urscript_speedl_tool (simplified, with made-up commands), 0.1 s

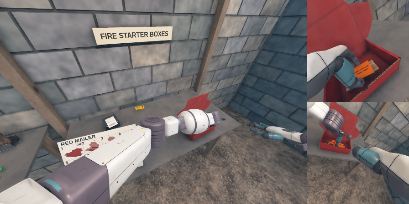R 606 534 294, -1 100 0, 3 0 100, 50, tips 78 112 85, 38 177 120, 6 189 125. L 399 717 577, 7 100 2, 22 0 -98, 51, tips 22 -21 153, 30 -92 155, 6 -92 155. Base. Camera 1554, 0 62 78, 100 0 0

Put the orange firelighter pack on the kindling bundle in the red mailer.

right: speedl(in_tool([0.000, 0.000, 0.000, 0.00, 0.00, 0.00]), a=5)
right: rq_move(147)
right: set_thumb([0.000, 0.000, 0.000])
right: set_index([0.000, 0.000, 0.000])
right: set_middle([0.000, 0.000, 0.000])
left: speedl(in_tool([-0.002, -0.003, 0.010, 0.00, 0.00, 0.00]), a=5)
left: rq_move(179)
left: set_thumb([0.000, 0.000, 0.000])
left: set_index([0.000, 0.000, 0.000])
left: set_middle([0.000, 0.000, 0.000])
set_base([0.000, 0.000, 0.00])
